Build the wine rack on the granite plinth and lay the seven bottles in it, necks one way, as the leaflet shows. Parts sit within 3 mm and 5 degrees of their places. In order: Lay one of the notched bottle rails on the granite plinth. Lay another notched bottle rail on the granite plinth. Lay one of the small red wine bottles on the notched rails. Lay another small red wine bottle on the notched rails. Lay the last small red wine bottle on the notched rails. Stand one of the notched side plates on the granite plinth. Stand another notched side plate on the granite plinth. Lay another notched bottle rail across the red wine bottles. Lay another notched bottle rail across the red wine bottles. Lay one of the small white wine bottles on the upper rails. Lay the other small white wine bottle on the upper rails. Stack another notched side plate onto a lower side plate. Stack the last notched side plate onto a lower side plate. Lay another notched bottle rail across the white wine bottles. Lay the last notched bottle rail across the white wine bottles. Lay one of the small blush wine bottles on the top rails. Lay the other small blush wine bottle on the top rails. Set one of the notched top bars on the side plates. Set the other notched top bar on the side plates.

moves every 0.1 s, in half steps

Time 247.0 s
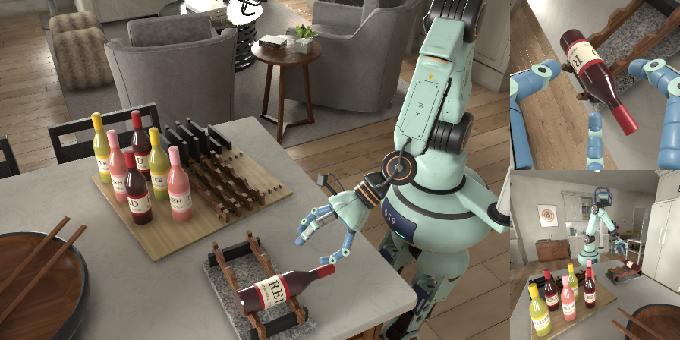C537 R525690438427564477547572551081t500451646i542524647m458524646e605588504

R459466518478526486500
R459464518478526489500
R458466517478526489500
R458468517478526489500
R458468517479526488500
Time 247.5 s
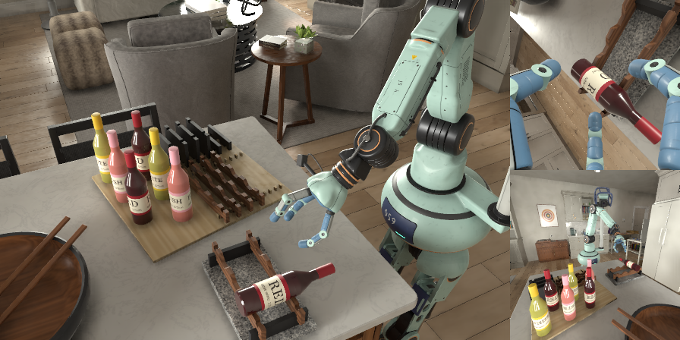C537 R515682443430568480564573525081t500451646i542524647m458524646e604587509

R456466518480526489500
R455466516479528490500
R455468516479528490500
R458470517480526489500
R461472514482524491500
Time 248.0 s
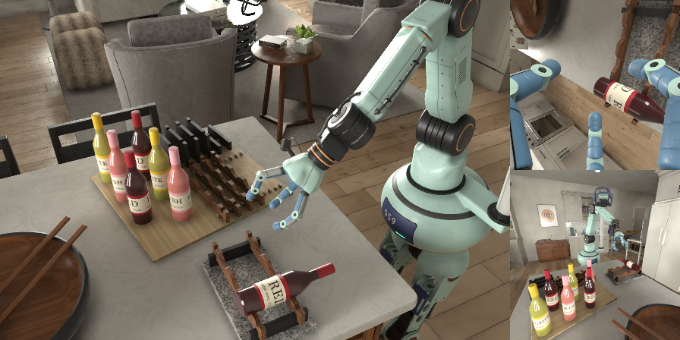C537 R502672448433573484574566490081t500451646i542524647m458524646e602587510

R469478512485520493500
R477484509489514495500
R486490505496508498500
hold
hold
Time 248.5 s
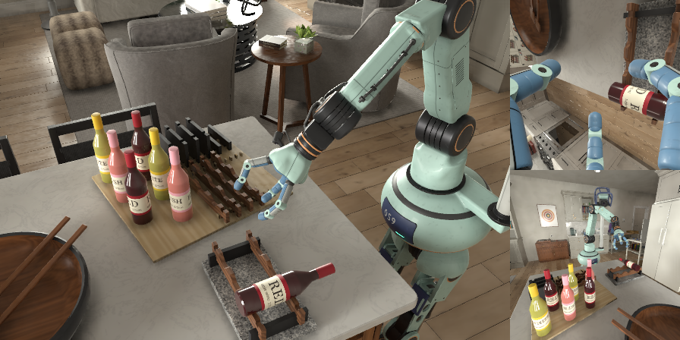C537 R497669450434574485575562477081t500451646i542524647m458524646e600588510

hold
B500499500
B500496500
B500492500
B500487500
B500484500
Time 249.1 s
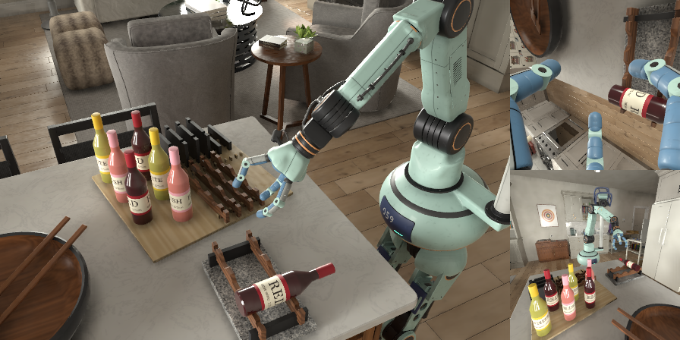C537 R496669452434574486575562477081t500451646i542524647m458524646e599588513

B500480500
B500477500
B500474499
B499471499
B499469500
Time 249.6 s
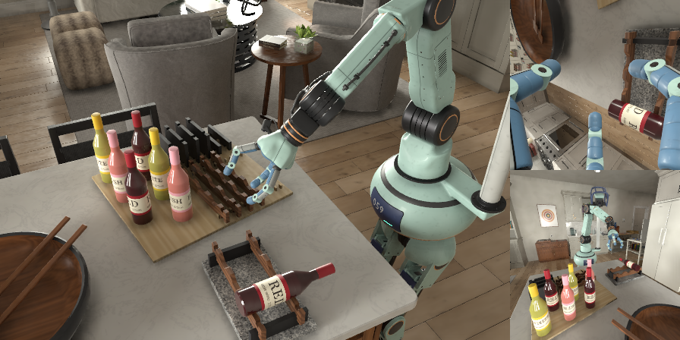C537 R490669464434574486575562477081t500451646i542524647m458524646e593588525

B500467500
B500465500
B500463500
B500462500
B500462499
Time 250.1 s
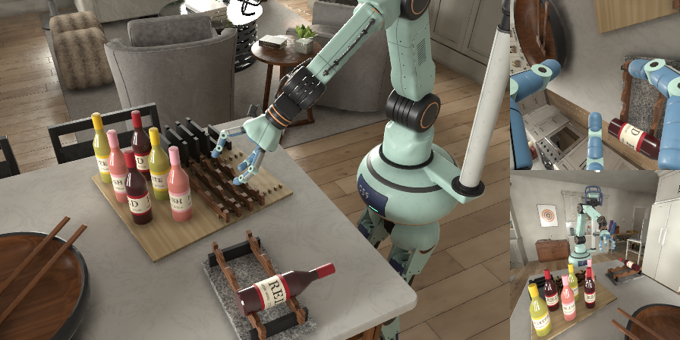C537 R482669482434574486575562477081t500451646i542524647m458524646e585588542

B499461499
B499461500
B500462500
B500464499
B500465499
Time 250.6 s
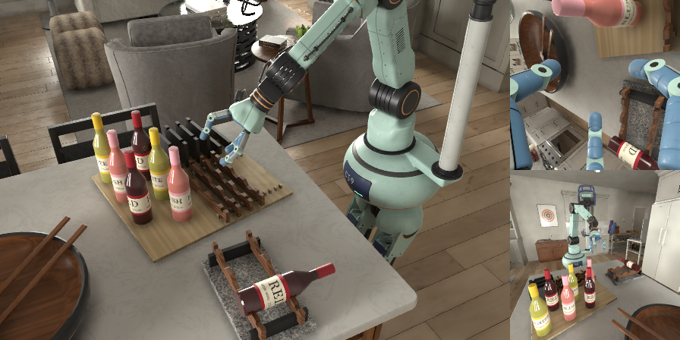C537 R473669501434574486575562477081t500451646i542524647m458524646e576588561

B500467500
B499468500
B499471500
B500474500
B500477500
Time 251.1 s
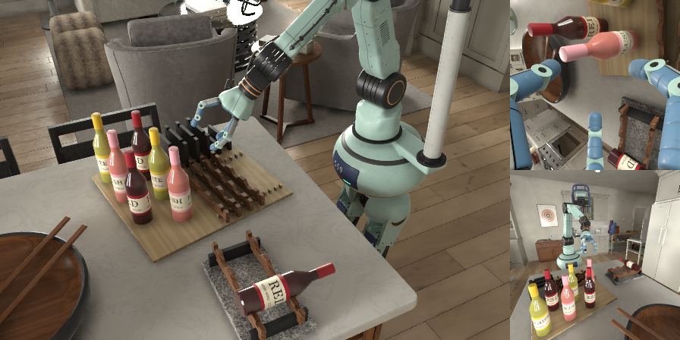C537 R466669516434574486575562477081t500451646i542524647m458524646e569588576

B500480500
B500484500
B500487500
B500491499
B500495500
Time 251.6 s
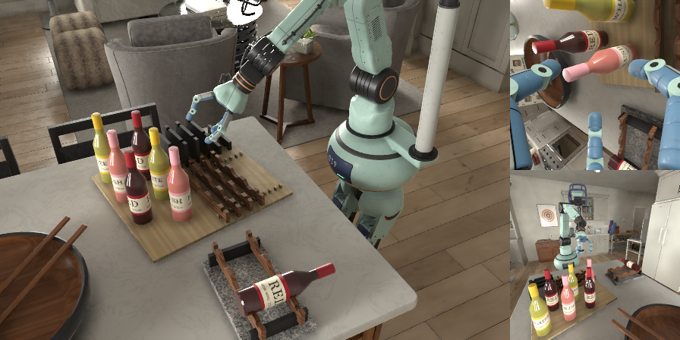C537 R463669523434574486575562477081t500451646i542524647m458524646e565588584

hold
hold
hold
hold
hold
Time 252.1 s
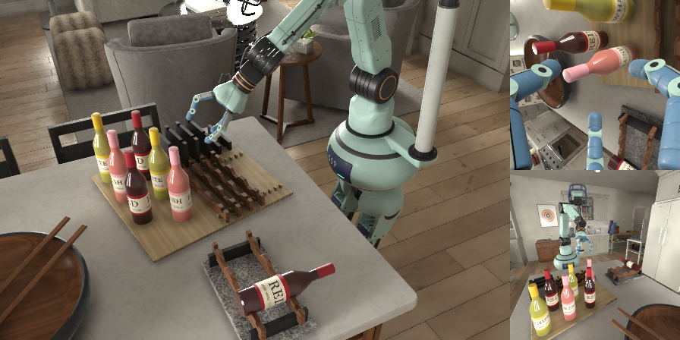C537 R462669524434574486575562477081t500451646i542524647m458524646e565588584

R482498512496506498500
R465496527492512496500
R451498538485518493500
R443498544483524492500
R441498545483528492500
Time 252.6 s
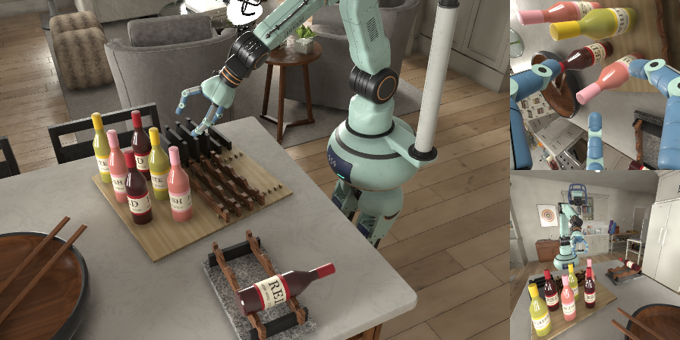C537 R454668530436576487574557464081t500451646i542524647m458524646e561589584

R444498546482528491500
R450500544480530492500
R455502543480530492500
R460506540483530492500
R464508537483530492500
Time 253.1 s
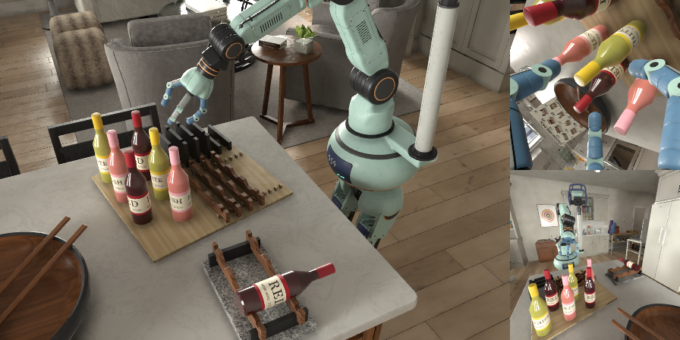C537 R439669543440579490563540433081t500451646i542524647m458524646e552593585

R468508532483530492500
R471508532483530492500
R473508531483530492500
R474510533483532492500
R474512530484532494500
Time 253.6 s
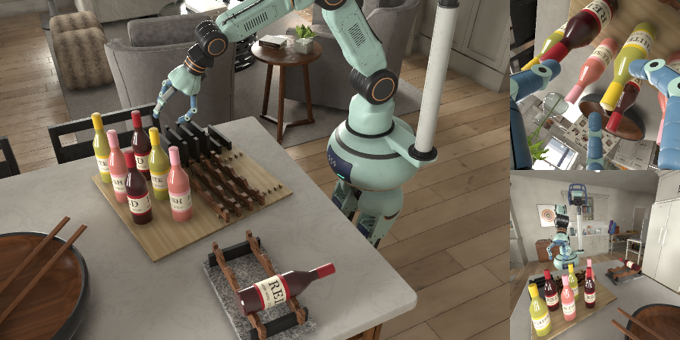C537 R432671552444582494543523413081t500451646i542524647m458524646e545596586

R473514531484530494500
R473516528484528494500
R473516524487526495500
R477520516491520497500
R481520511494512499500
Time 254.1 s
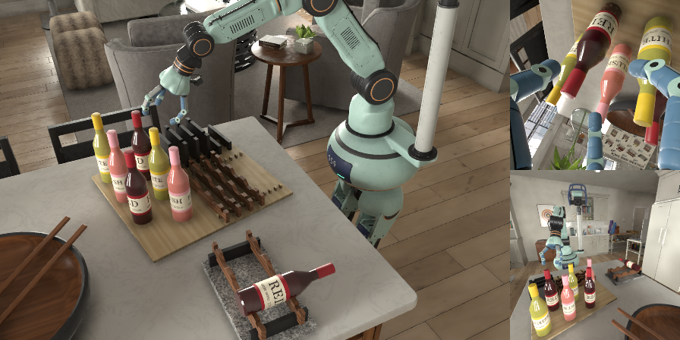C537 R425675558447585496522509403081t500451646i542524647m458524646e538600586

R487512506497506499500
hold
hold
hold
hold
R492518498
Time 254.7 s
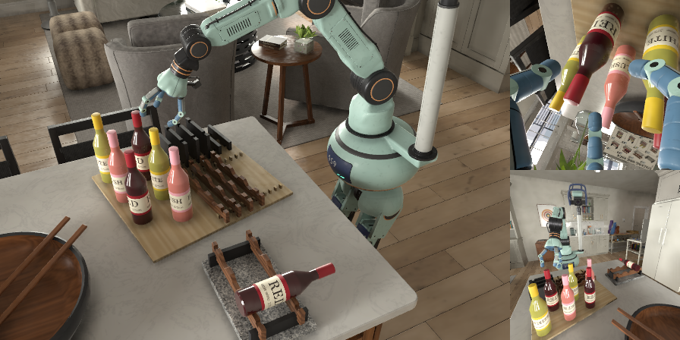C537 R423677559447585497518508402081t500451646i542524647m458524646e537602586

R482536495
R472554495
R465562495498500501500
R462568497
R462564497
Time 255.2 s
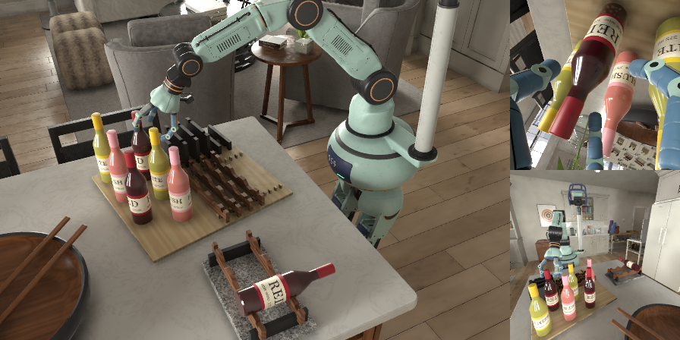C537 R415691558447585496518507402081t500451646i542524647m458524646e528610584

R464558498
R470548499
R477536499
R484526499
R493516500500500500500
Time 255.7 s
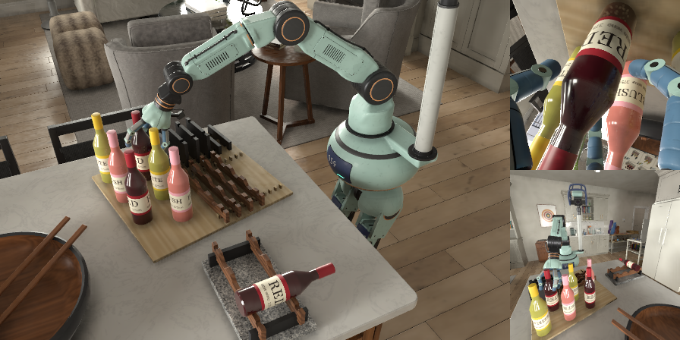C537 R408704558447585496518507402081t500451646i542524647m458524646e520619583

hold
hold
R500500500t500505500i496497500m504497500
hold
Rt500505500i496498500m504497500
Rt500505500i495498500m504498500
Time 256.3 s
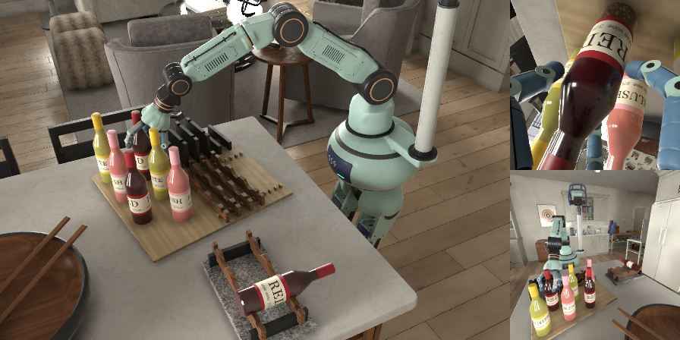C537 R408704558447585496518507402073t500455646i539522647m461522647e519620583

Rt500505500i495498500m504498500
Rt500505500i496497500m504498500
Rt500499500i496497500m504498500
Rt500499500i500499500m504498500
Rm504498500
Rm504498500
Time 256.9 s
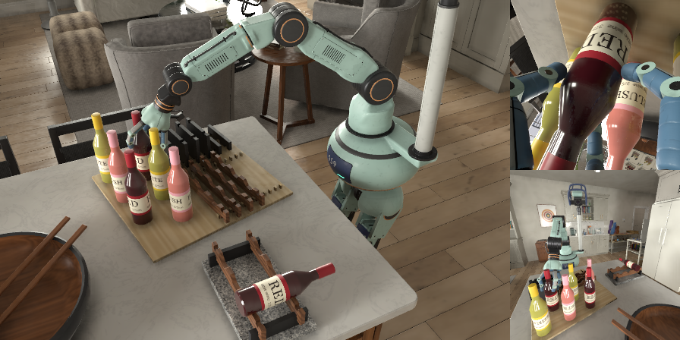C537 R408704558447585496518507402063t500458647i535520647m469518647e519620583

Rm504497500
Rt500507499i491495498m507496498
Rt500520495i475486491m523487491
Rt500532488i462479480m536479479
R500496500t500534486i460477477m539477475
R500484500
R497468499m537476476
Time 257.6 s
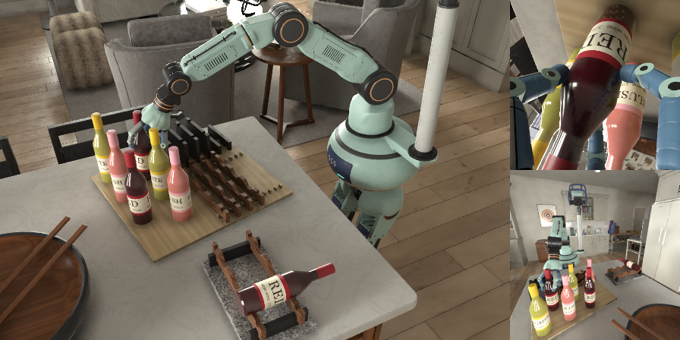C537 R408704558448585496518507402056t500461646i532519646m472519646e519620583

R498460501
R501462502
R503472501
hold
hold
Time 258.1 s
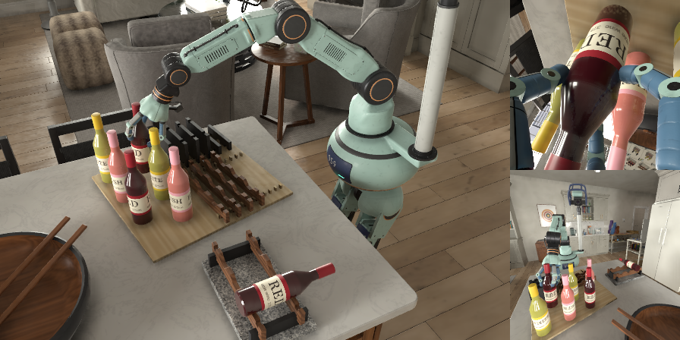C537 R408697558447585496518507402056t500461646i531519646m472519646e521618583

Ri462477477m535475476
R501490502
R503470501
R503446501
R504420502501498502500
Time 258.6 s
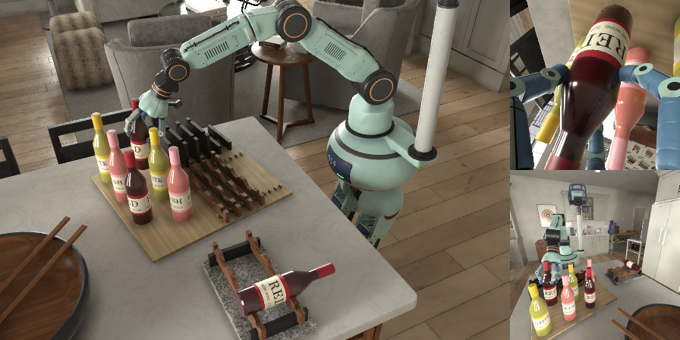C537 R408692558447585496518507402056t500461646i531519646m472518646e522616583

R505400504499496503500m535474476
R509392506498494504500
R511386509499492506500
R515386511498490508500
R522388514497486509500
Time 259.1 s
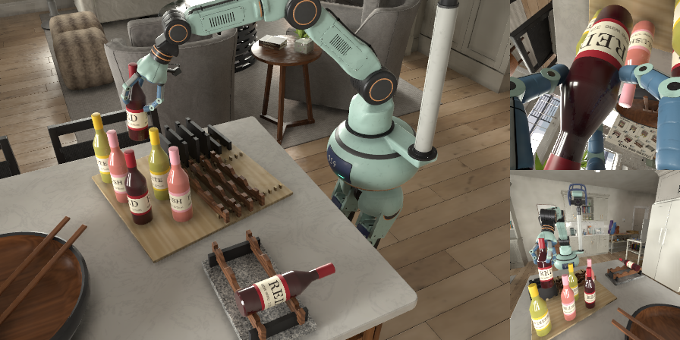C537 R409666559445583492523507403056t500461646i531519646m472518646e529608587

R530390516498478511500
R541398513497474514500m534473476
R553412495496470519500
R562428474498468521500
R568440458499468520500
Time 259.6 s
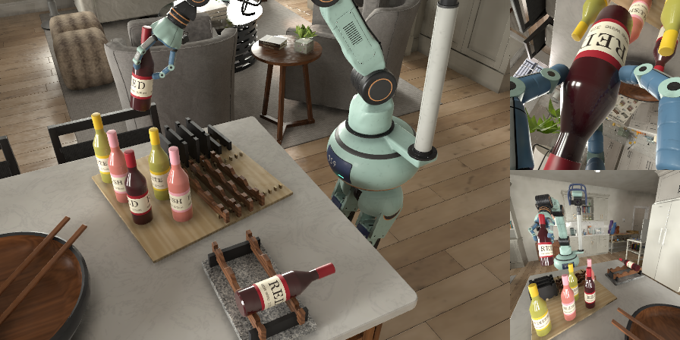C537 R421639559437573475546509412056t500461646i531519646m472518646e546594593

R571448448499468520500
R574454442500468522500
R575458439503468522500
R576460433503468522500
R578462429503468522500i463476478m534473476
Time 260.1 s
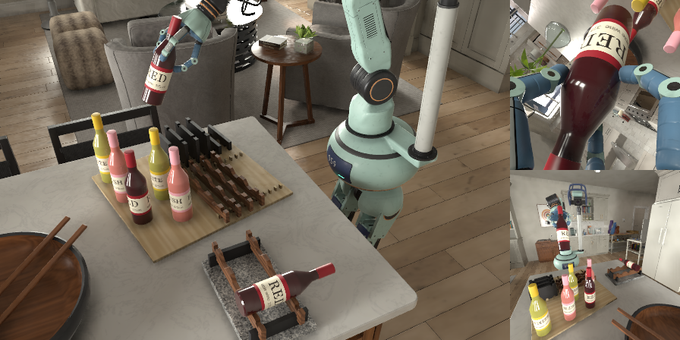C537 R441626542433560456567523429056t500461646i531519646m472518646e566586595

R578464429506470523500
R577466428507470524500
R575466426507470524500
R575468426506470523500
R577470425509472523500
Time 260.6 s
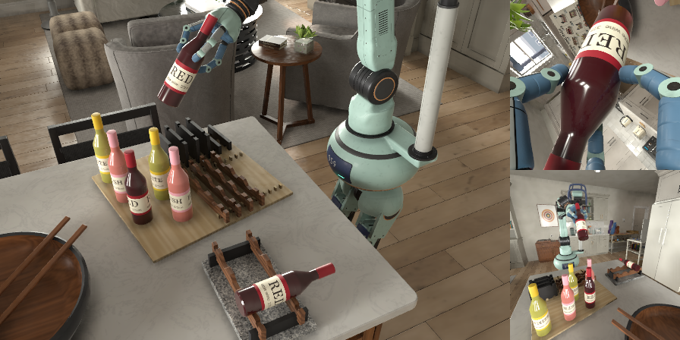C537 R462618522436549441576542451056t500461646i531519646m472518646e580583598

R575472426510474525500
R576472423510472525500
R573472423510472525500
R572476424511474526500
R572478424514476527500
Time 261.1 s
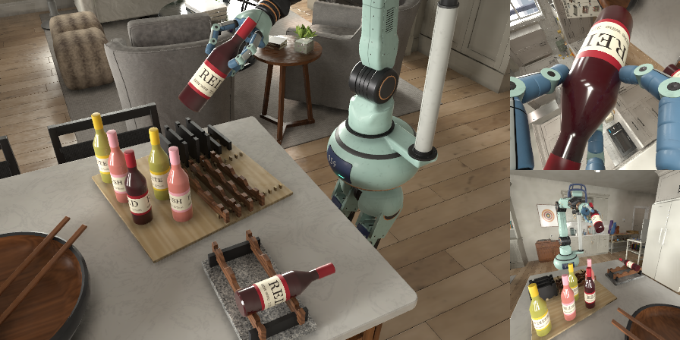C537 R480612503440542432574562473056t500461646i531519646m472518646e586582600

R570482425515476529500
R567484427515476529500
R562490431515476529500
R558492433515478529500
R553498437517480527500t500534486i464475478m534472476
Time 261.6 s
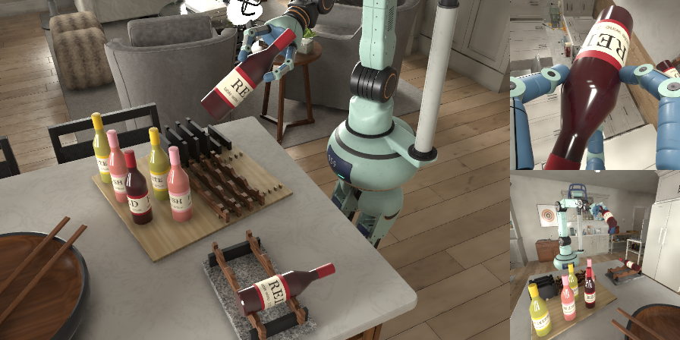C537 R499608481446537425556583501056t500461646i531519646m472518646e585582599

R550504439517480527500
R547510441518482529500
R543512446519484531500
R538518449519484531500
R532524451519484531500
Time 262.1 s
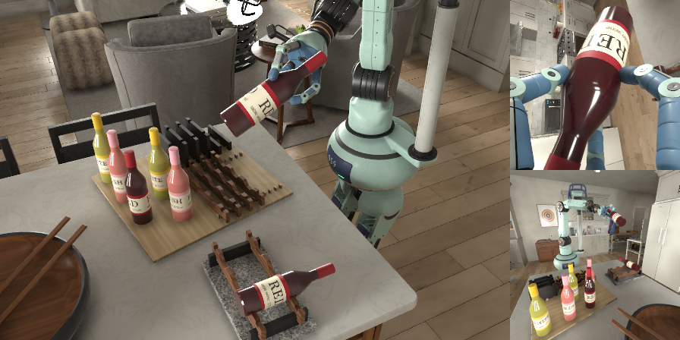C537 R511612466448537423531592524056t500461646i531519646m471518646e582583592

R525534456519486531500
R519538460520486530500
R511546466522488531500i465475479
R503552473520490530500
R497558478519492528500
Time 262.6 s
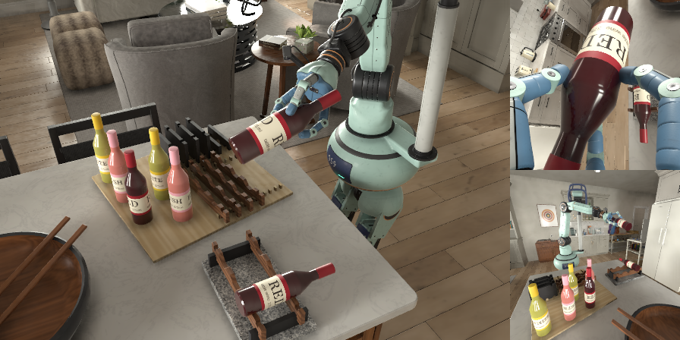C537 R516623456447538424504590542056t500461646i530519646m471518646e579585583

R490560482518492529500
R488568486518494529500
R485576489519496528500i467474479m534472476
R484586487520496530500
R484596487520498530500
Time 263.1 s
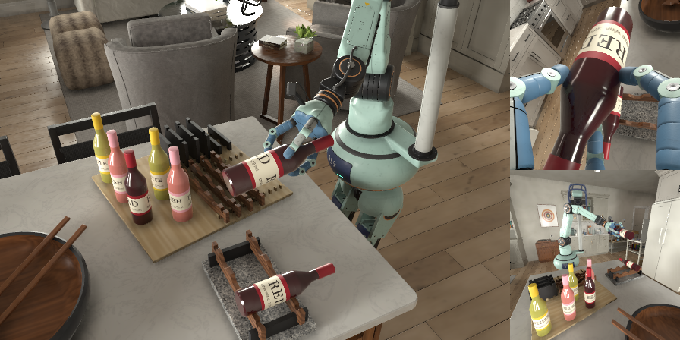C537 R512643451442538428479579558056t500461646i530519646m471517646e575589572

R486600487519498528500
R489606488517498525500
R490606490515500521500
R493606493512500518500
R494606495510500515500t500533487i468474480
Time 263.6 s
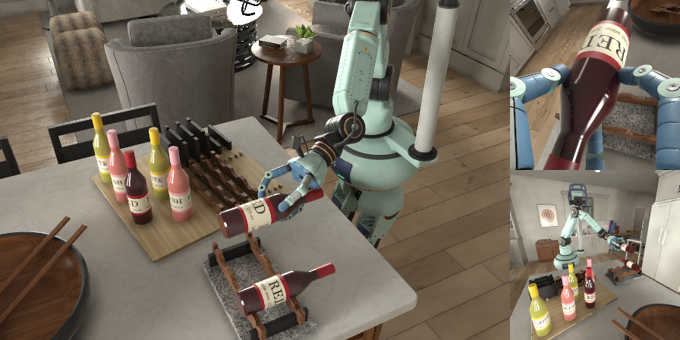C537 R508675447434536434462560570056t500461646i530519646m470517646e570599554

R495608496506500513500
R498602497504500509500
R499592498503500508500
R500568500
R501550502i469473480m535473476
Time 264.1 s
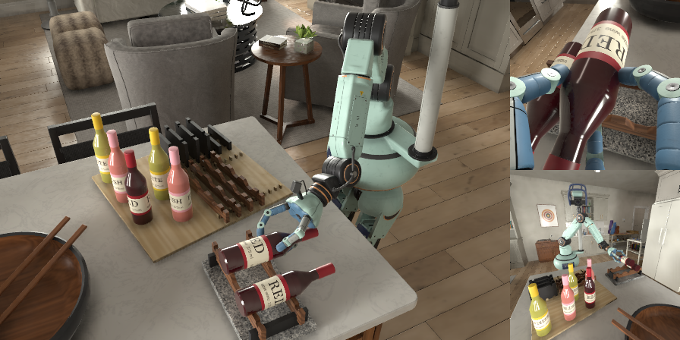C537 R507702446431534436458554573056t500461646i529519646m470517646e565612540

R501522502
hold
hold
hold
R505516504500500500500
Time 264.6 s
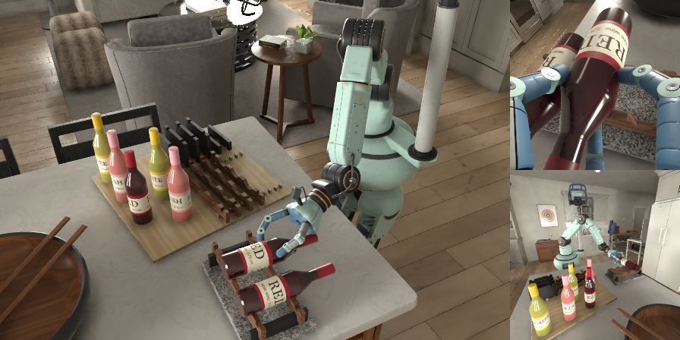C537 R507705446431534436458554573056t500461646i530519646m470517646e565614538

R508536504501498497500
R508542504
R504530502t500533487i470473481m535474477
R501516502
hold
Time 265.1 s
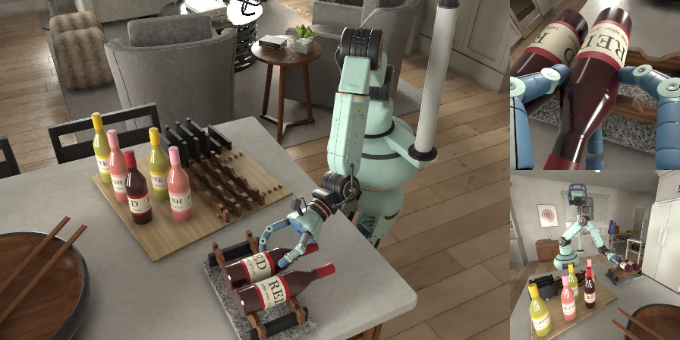C537 R508714447433536435459554573056t500461646i530519646m470517646e563619534

hold
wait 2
R501498502
R501500502
R503502501500498500500i471472481
R503504501
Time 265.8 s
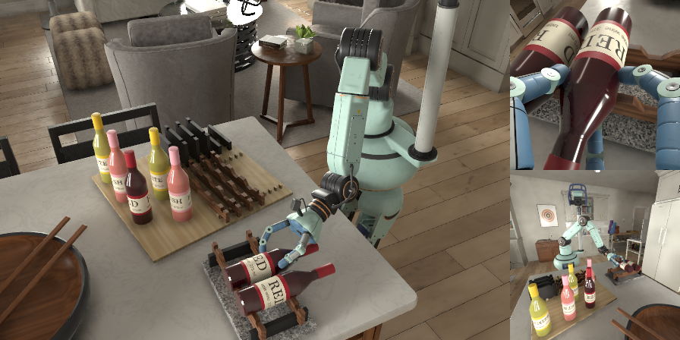C537 R508714447433537435459554573056t500461646i530518646m470517646e563619534

R501506502
R501506502
R500508500
R500496500
hold
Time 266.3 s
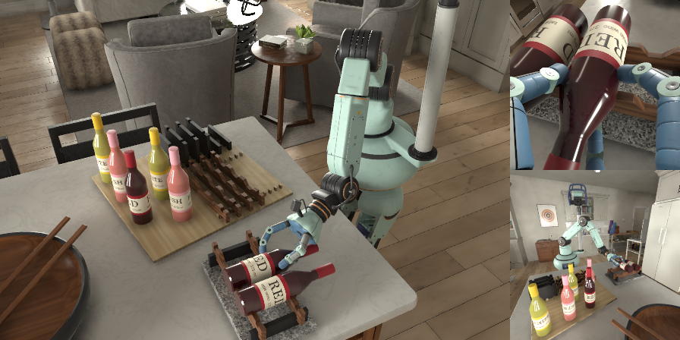C537 R509715447433536435459554573056t500460646i531517646m471517646e563619534

hold
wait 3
R500500500500500500500t500521494i480485492m522484489
Rt500504499i497497499m504497499
Rt500498500i501501500m499501500
Rt500496500i503501500m497501500
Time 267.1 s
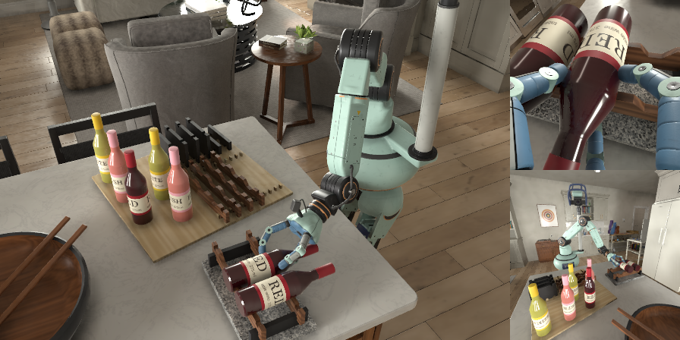C537 R508715447433537435459554573059t500459646i532518646m470518646e563619534

R500500500t500494500i507503500m492504500
Rt500494500i508504500m491505500
Rt500499500i506504500
Ri502502500m497502500
hold
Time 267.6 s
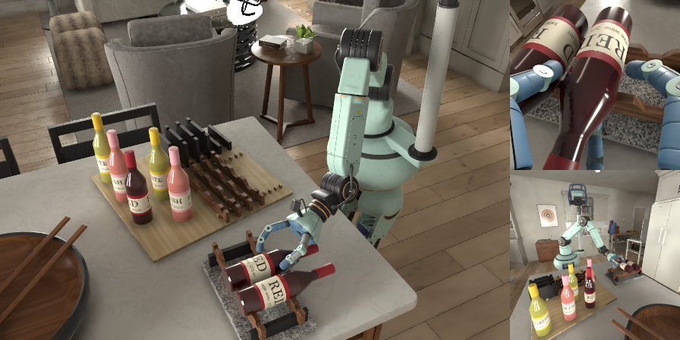C537 R508715447433537435459554573075t500454646i539522646m461523646e563619534

hold
R520496508507500495500t500497500i503502500m497501500
R543490517512500489500
R563484525516500484500
R570484532516500481500
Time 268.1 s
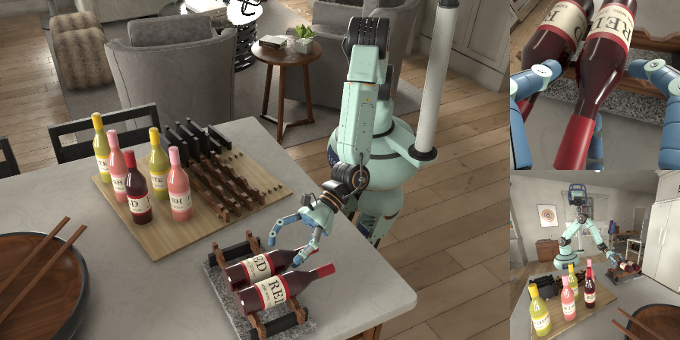C537 R519713451437548439463551578080t500452646i542524646m458524646e568613538

R572486545509504477500
R568488560499510477500
R557490565491514477500
R546494563491516477500
R532496551492514481500
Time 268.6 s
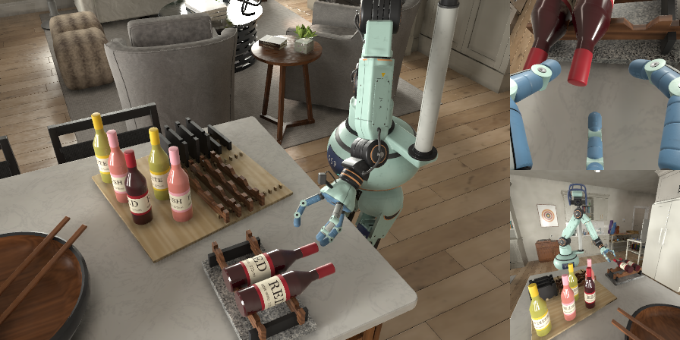C537 R534711467442558443482559578081t500451646i542524646m458524646e575601548

R521498534495510486500
R510500518
R503500505499502498500
hold
hold
hold
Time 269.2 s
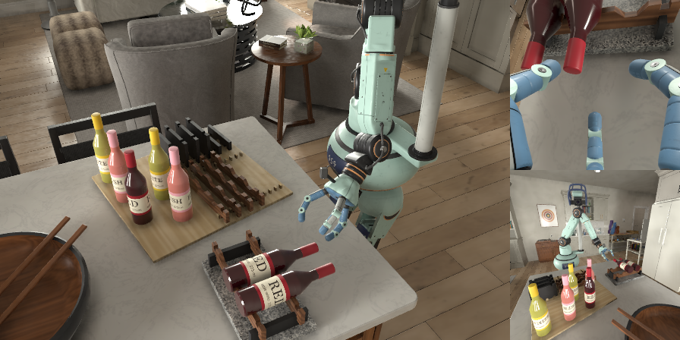C537 R536711470443560443487562578081t500451646i542524646m458524646e577599551

B500497500
B500491500
B501484500
B501478500
B501473500
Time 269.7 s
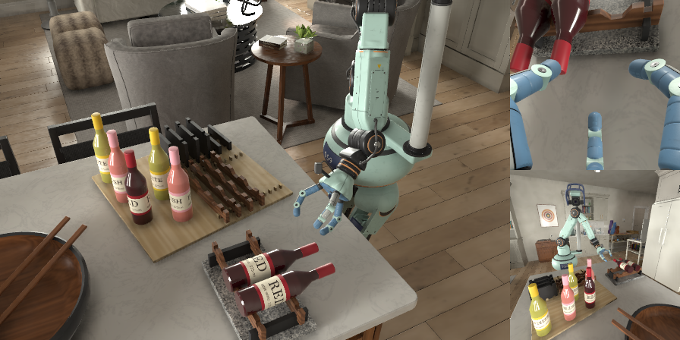C537 R533711477443560444488562578081t500451646i542524646m458524646e574599557

B501469500
B501467500
B501465500
B501465500
B501467500
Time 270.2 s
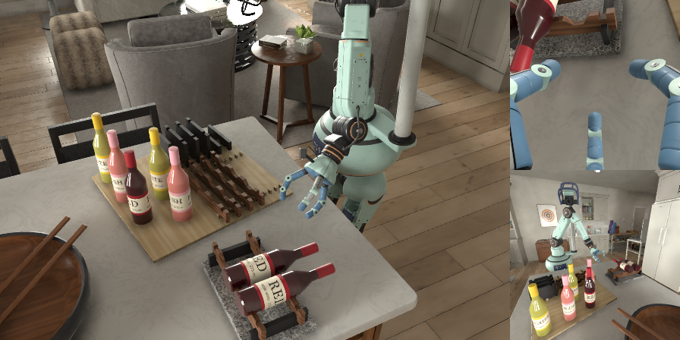C537 R524710493443560443487562578081t500451646i542524646m458524646e566599573

B501470500
B501473500
B501478500
R500500500 B500484500
B500490500
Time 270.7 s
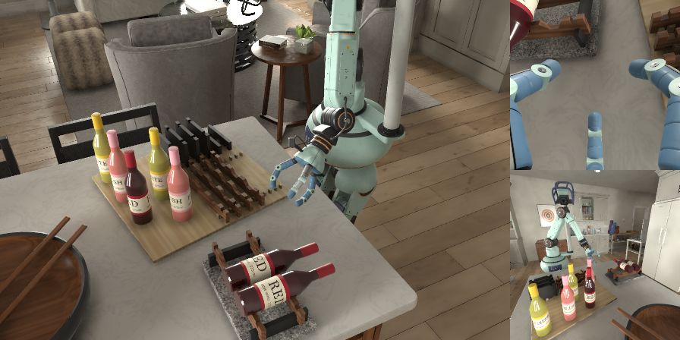C537 R519710504443560443487562578081t500451646i542524646m458524646e559599585

hold
hold
R499498496 B500500500
R494482492498504494500
R488462486494510487500
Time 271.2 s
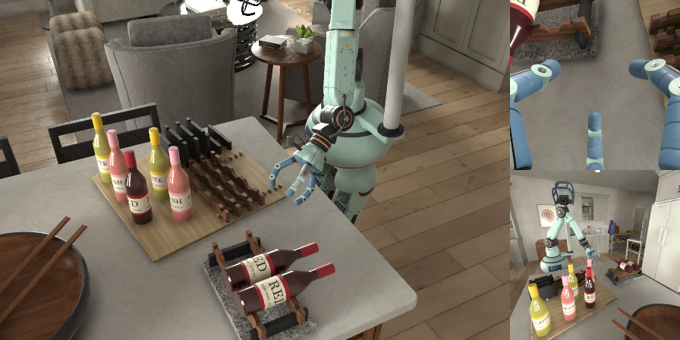C537 R518708503444561444491563577081t500451646i542524646m458524646e559598587

R481444479489514481500
R477434474490518478500
R476432475491518477500
R472436478490516478500
R470442482491516480500
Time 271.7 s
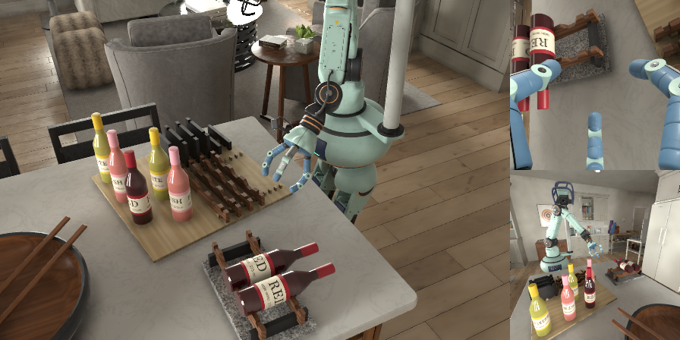C537 R511691497448567446516569570081t500451646i542524646m458524646e558593595

R473448485492516481500
R472452488492516481500
R470456489493516483500
R467456491493516483500
R464456493492516481500
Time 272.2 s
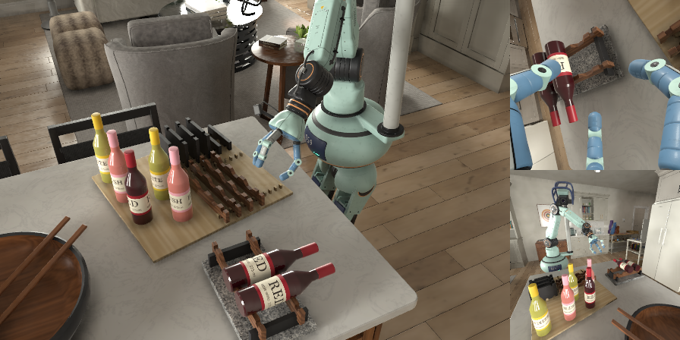C537 R504680494452571449536569563081t500451646i542524646m458524646e557592599

R457454498492518481500
R448454502492520481500
R435454508492522478500
R421456516491524477500
R411464525491524477500
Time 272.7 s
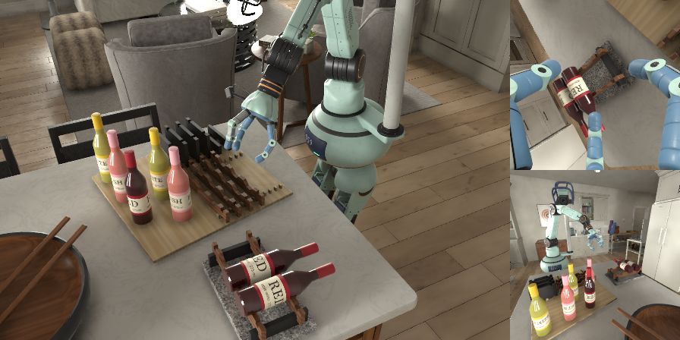C537 R489667496457576452560564548081t500451646i542524646m458524646e551592601

R403472535491522477500
R401486544494520480500
R401494551496518483500
R403502553496516488500
R404508551496516488500
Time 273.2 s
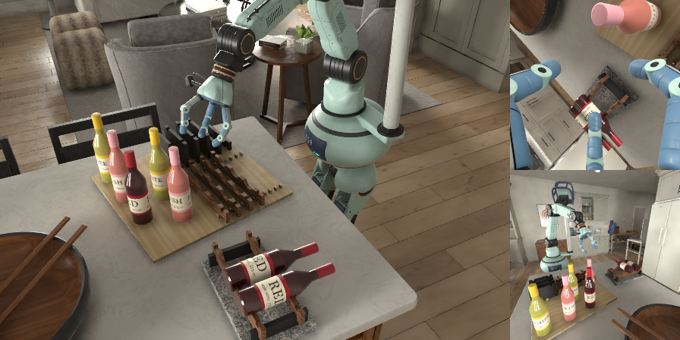C537 R459664509463581455579553531081t500451646i542524646m458524646e540596602

R404512551496516488500
R403514550496514488500
R404520547498514489500
R405526541498514489500
R409534531499514491500
